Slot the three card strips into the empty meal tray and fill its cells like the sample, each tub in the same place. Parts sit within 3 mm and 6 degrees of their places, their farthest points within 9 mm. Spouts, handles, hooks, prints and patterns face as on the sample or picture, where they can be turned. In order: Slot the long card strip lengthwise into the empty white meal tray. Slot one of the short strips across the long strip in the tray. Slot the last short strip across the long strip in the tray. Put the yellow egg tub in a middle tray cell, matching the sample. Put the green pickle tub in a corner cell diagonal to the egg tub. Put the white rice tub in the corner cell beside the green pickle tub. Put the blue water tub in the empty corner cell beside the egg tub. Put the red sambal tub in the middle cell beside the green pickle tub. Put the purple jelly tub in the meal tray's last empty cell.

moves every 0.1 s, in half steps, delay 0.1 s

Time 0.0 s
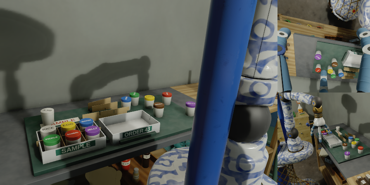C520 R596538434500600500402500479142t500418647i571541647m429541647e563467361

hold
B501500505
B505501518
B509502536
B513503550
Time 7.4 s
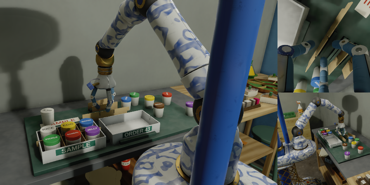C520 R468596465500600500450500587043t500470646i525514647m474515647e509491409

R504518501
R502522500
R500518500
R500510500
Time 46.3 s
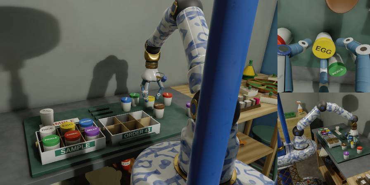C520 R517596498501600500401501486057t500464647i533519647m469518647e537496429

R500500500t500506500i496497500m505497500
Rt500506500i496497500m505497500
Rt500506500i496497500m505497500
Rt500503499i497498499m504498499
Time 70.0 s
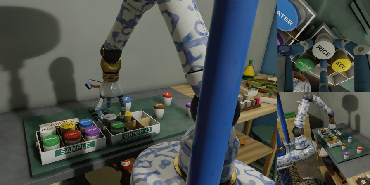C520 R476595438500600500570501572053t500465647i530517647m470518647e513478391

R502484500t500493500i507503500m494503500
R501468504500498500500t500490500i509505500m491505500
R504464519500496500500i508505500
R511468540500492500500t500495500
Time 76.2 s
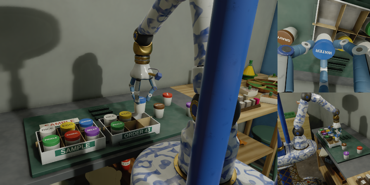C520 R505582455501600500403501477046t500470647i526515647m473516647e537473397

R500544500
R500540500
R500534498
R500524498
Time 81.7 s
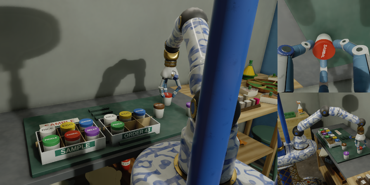C520 R542595513501600499406501533045t500470647i527515647m473515646e545505437

R487436476500510500500
R474426455500518500500
R462438429500526500500
R451458412498532501500
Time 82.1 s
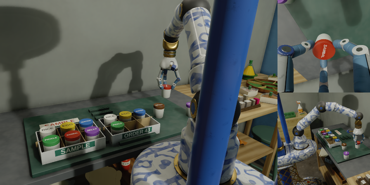C520 R538581505501600500409501542045t500470647i527515647m473515646e543496430

R447478403498536501500
R446494400498538500500
R446500400498538500500
R444500400498536500500
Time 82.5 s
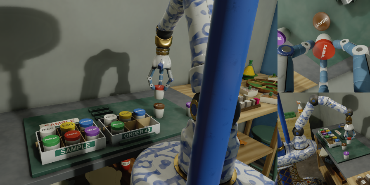C520 R526577484501600500424500565045t500470647i527515647m473515646e538482413

R446500400498536501500
R446500398498538501500
R446500400498538500500
R444500400498538500500
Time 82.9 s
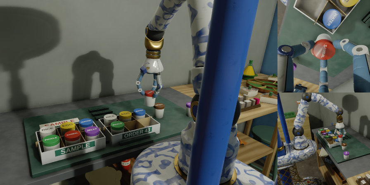C520 R514577462500600501446500584045t500470647i527515647m473515646e536473397

R446500400498536501500
R449498405498534501500
R456500417498530501500
R463500433498526500500
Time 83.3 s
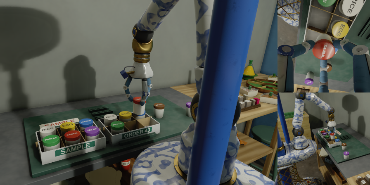C520 R503577441500600501470499595045t500470647i527515647m473515646e537469384

R475500457498518500500
R487500476498508501500
R494500490
hold
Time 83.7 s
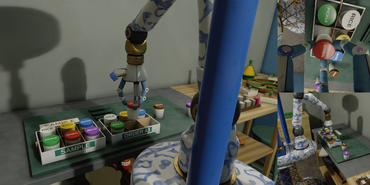C520 R499577432500600500481500598045t500470647i527515647m473515646e538468379

R500500500500500500500m505496498
hold
hold
R502512500
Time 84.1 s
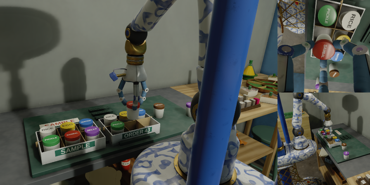C520 R498577432500600500481500598045t500470647i526515646m473515646e538468379

R506526499498498500500
R504532499
R502532500
R500538500
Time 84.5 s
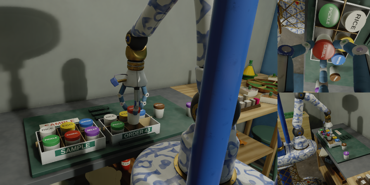C520 R499583432500600499480501598045t500470647i526515646m473515646e536469381

R500544500
R500542500
R500534500
R500522500
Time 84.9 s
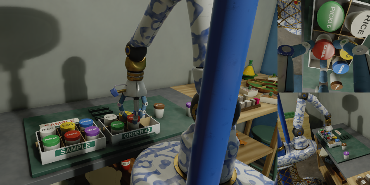C520 R499592432500600499480501598045t500470647i526515646m473515646e532471387

R500514500
hold
hold
R502500499
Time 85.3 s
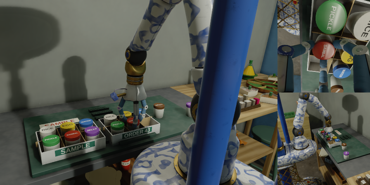C520 R499595432500600499480501598045t500470647i526515646m473515646e530472389

hold
Rt500504499i496497499m504498499
R500498500t500501500i499499500m501499500
Rt500499500i501500500m499500500
R500498500t500499500i501501500m499501500
Rt500498500i502501500m498501500
Rt500498500i502501500m498501500
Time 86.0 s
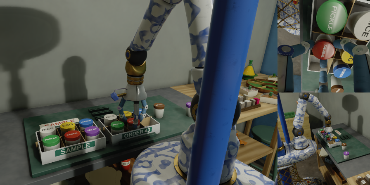C520 R499595432500600499480501598048t500468647i528516647m472515647e531471389

Rt500496500i503502500m497502500
hold
hold
R500482500t500497500i503502500m498502500
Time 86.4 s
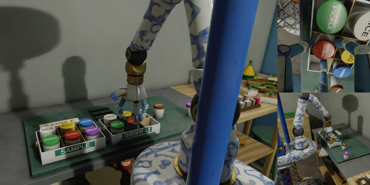C520 R499595432500600499480501598055t500464647i531518647m469517647e531471389

R503466503t500492500i507504500m494504500
R518462512500504500500t500490500i509505500m492505500
R535466527500508500500
R559480545500514498500m496503500
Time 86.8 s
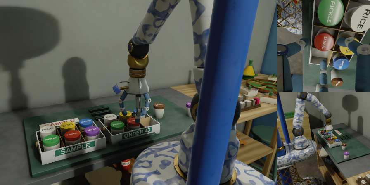C520 R502588434500600499482501598070t500456647i537521647m463521647e534470385

R582494561500518498500
R594498572500520500500
R598500573500522500500
R599502574502522499500
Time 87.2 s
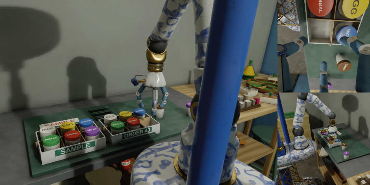C520 R520586448500600499496501600076t500454647i540523647m461523647e537470388

R599502574502522499500
R599502574502522499500
R598504573502522499500
R598506573502522499500
